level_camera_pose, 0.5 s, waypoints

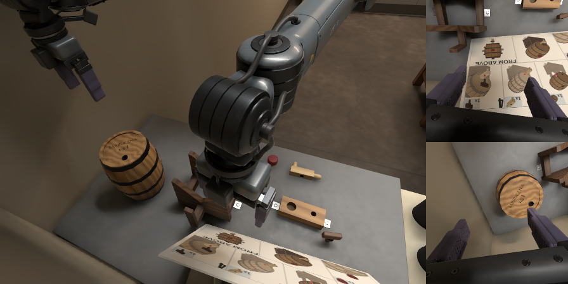R -336 297 443, 0 100 0, 83 0 -55, 94. L 4 370 171, 0 100 0, 83 0 -55, 94. Base. Camera 1455, -7 76 64, 100 9 0
R416574361500600500583500445094 L501592293500600500583500445094 B500500500

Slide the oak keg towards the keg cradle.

R418578358500600500579500438072
